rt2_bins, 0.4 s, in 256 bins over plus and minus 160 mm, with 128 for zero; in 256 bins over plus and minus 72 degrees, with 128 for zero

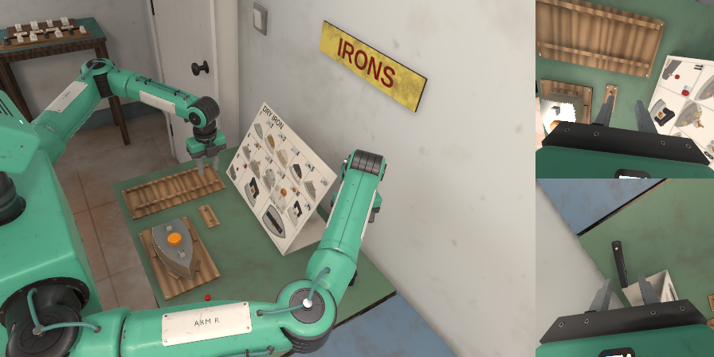R 749 -206 177, 0 0 -100, -94 34 0, 47. L 549 231 139, 0 1 -100, 100 -2 0, 39. Base. Camera 201 -642 936, 41 62 -67, 85 -52 4

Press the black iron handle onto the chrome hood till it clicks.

0 137 121 82 128 128 128 145 128 128 128 128 128 128 165 128 128 128
